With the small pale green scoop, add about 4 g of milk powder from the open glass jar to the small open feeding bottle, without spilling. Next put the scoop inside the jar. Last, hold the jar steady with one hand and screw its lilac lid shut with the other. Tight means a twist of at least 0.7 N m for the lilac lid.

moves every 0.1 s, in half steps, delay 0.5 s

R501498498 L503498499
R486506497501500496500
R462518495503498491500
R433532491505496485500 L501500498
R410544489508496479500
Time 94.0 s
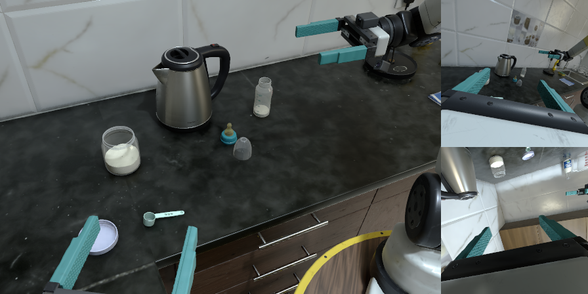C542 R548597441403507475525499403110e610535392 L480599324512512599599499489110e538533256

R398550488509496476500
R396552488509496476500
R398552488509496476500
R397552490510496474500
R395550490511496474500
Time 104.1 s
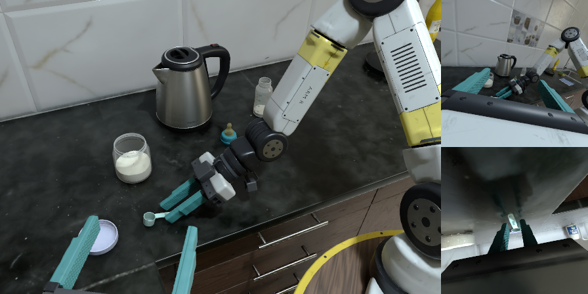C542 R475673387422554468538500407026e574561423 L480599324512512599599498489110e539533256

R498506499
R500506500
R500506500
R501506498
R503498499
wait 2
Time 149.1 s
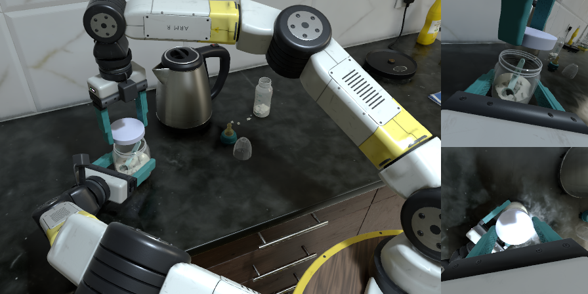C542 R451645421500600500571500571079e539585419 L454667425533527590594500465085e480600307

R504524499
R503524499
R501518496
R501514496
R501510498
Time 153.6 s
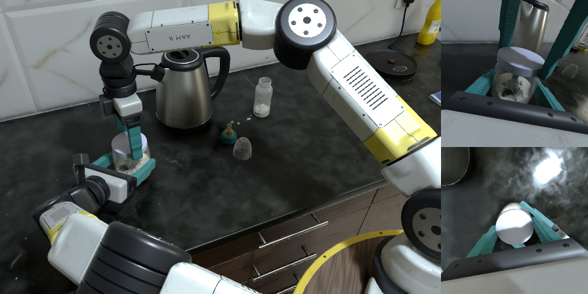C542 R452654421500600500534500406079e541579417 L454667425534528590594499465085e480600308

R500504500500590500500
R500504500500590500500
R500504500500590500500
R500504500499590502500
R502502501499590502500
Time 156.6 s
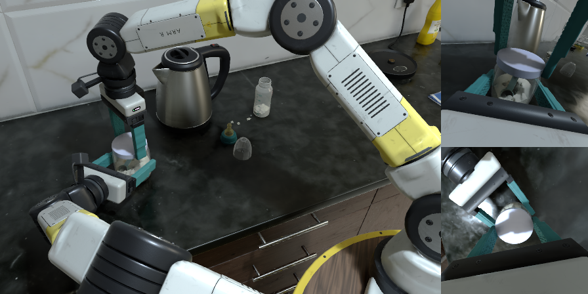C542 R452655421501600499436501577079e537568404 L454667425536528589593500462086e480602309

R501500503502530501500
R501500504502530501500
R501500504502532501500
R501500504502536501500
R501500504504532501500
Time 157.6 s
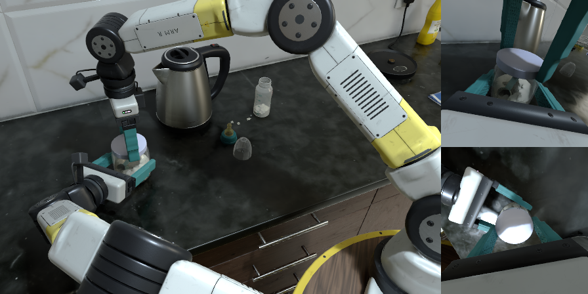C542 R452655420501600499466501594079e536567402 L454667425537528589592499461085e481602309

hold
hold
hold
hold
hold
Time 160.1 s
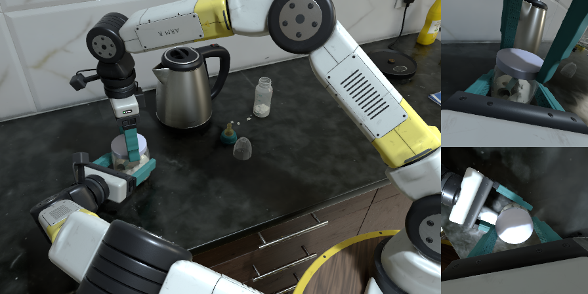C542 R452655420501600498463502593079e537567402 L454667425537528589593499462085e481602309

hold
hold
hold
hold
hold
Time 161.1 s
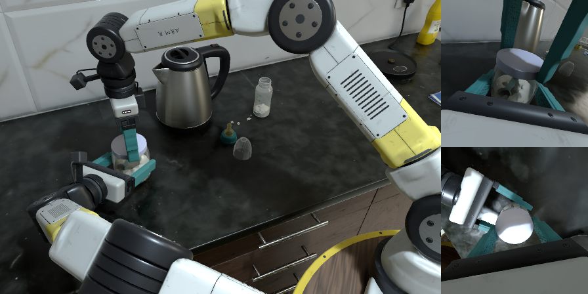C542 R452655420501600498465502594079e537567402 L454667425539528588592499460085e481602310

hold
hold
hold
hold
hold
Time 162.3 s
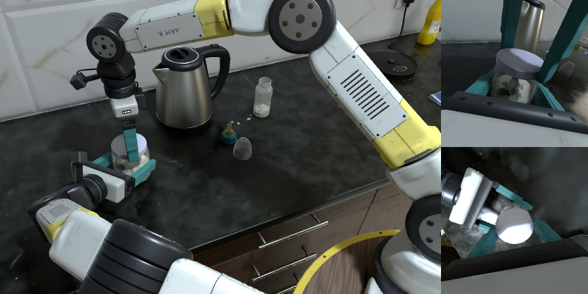C542 R452655420501600498465502594079e537567402 L454667425539528588592499460085e481603310

hold
hold
hold
hold
hold
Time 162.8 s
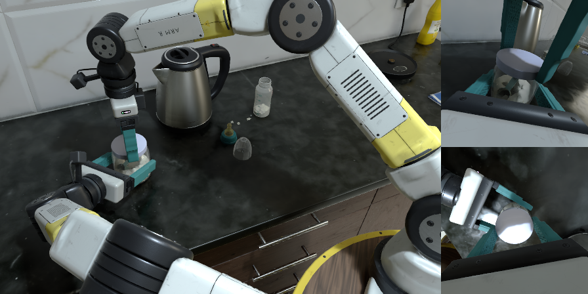C542 R452655420500600498468502595079e537567402 L454667425540528587591499458085e481603311

hold
hold
hold
hold
hold
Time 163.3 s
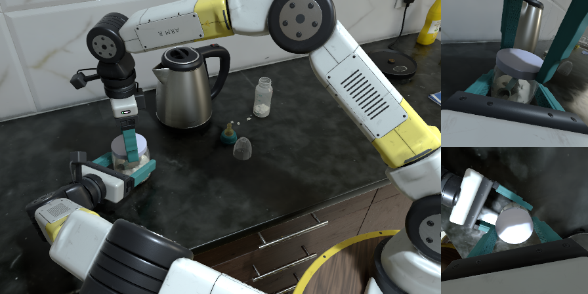C542 R452655420501600498468502595079e537567402 L454667425540528587591499458085e481603311

hold
hold
hold
hold
hold
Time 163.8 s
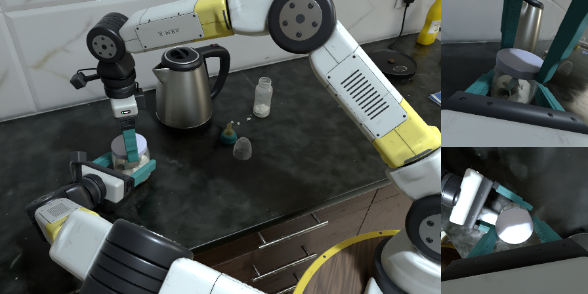C542 R452655420501600498468502595079e537567402 L454667425540528587591499458085e481603311

hold
hold
hold
hold
hold
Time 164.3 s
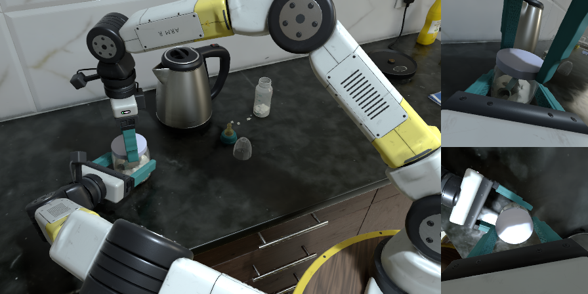C542 R452655420501600498468502595079e537567402 L454667425540528587591499458085e481603311

hold
hold
L503498499500500500500
hold
hold
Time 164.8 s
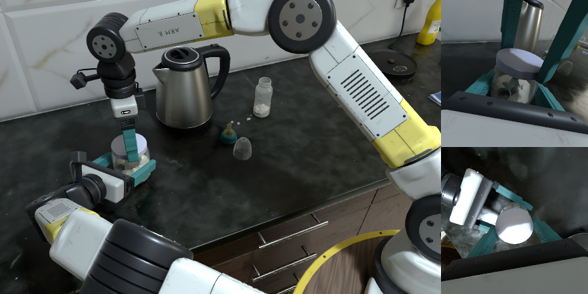C542 R452655420501600498468502595079e537567402 L454667425540528587591499458085e481603311

hold
R502498501502506501521 L501498498500496500526
hold
hold
hold
L503496499
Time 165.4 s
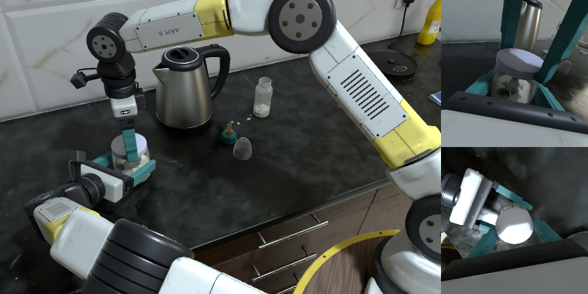C542 R452655420501600498470502595079e537567402 L454667425542528586590499457085e481604311

hold
R501488496 L500494494500496500500
R501456498 L493486483502492501500
R501424496 L486476467502492501500
R503412497 L481468453
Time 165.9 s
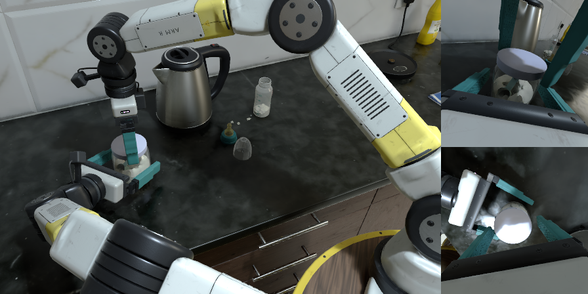C542 R452655421500600499472501596100e537567402 L454667425541528587591499458110e481604311

R503426497 L481462446
R501460498 L480458444
R501488498 L481460446
L485470458
L491480471
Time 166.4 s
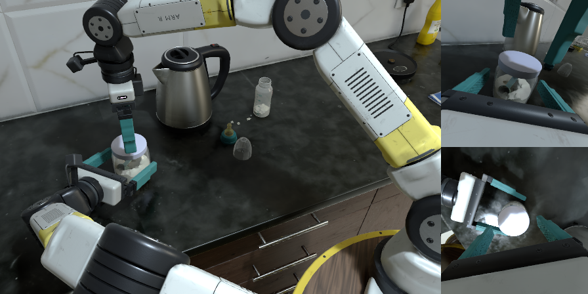C542 R452641420500600499472501596100e538563400 L451663418536528589593499463110e480597304

L497488486
hold
hold
hold
L503498497
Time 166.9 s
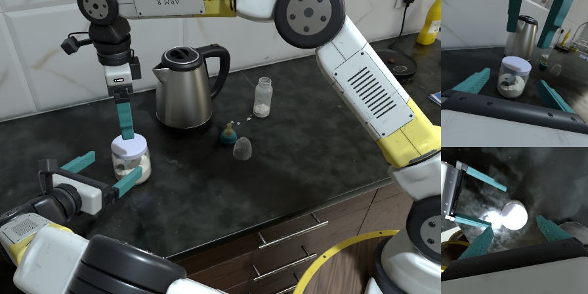C542 R452636420500600499472501596100e538563399 L446654406536528589593499463110e480590296

hold
hold
hold
hold
hold
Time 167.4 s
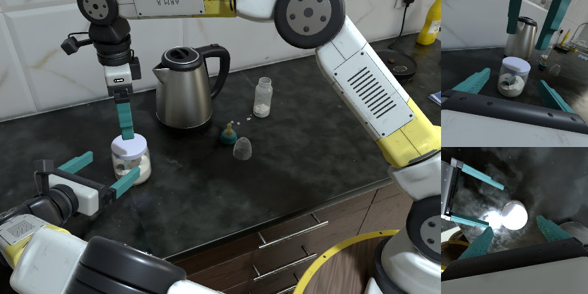C542 R452636420500600499472501596100e538563399 L446654406536528589593499462110e480590296

hold
hold
hold
hold
hold
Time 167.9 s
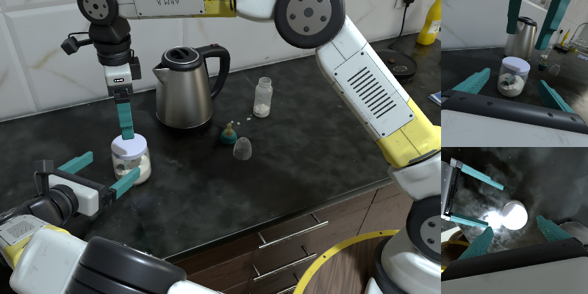C542 R452636420500600499472501596100e538563399 L446654406536528589593499462110e480590296

hold
hold
hold
hold
hold
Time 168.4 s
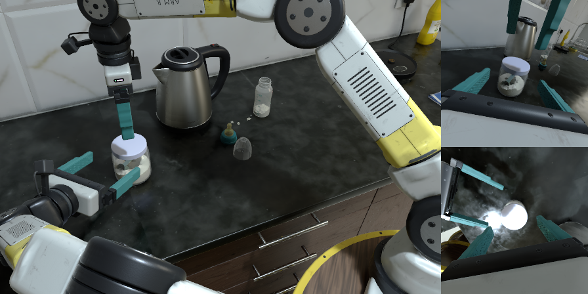C542 R452636420500600499472501596100e538563399 L446654406536528589593499462110e480590296

done
